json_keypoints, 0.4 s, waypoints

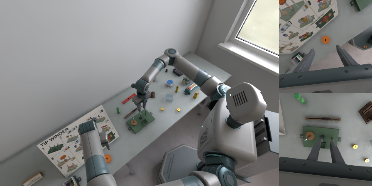R 553 -118 137, 0 0 -100, -55 -84 0, 34. L 662 273 204, 0 0 -100, -85 -53 0, 82. Base. Camera 337 461 1077, 24 -59 -77, -93 -36 -1
{"right": {"points": [552.9, -118.2, 257.5, 567.7, -95.4, 137.6, 538.5, -140.2, 137.4]}, "left": {"points": [662.5, 273.4, 324.4, 619.0, 246.3, 204.6, 704.9, 300.6, 204.2]}, "base": [0.0, 0.0, 0.000]}

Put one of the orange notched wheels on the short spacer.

{"right": {"points": [542.1, -236.0, 276.1, 561.7, -210.9, 156.2, 522.5, -260.5, 156.1]}, "left": {"points": [661.1, 271.7, 200.0, 617.9, 244.2, 80.2, 703.9, 298.6, 79.9]}, "base": [0.0, 0.1, 0.000]}
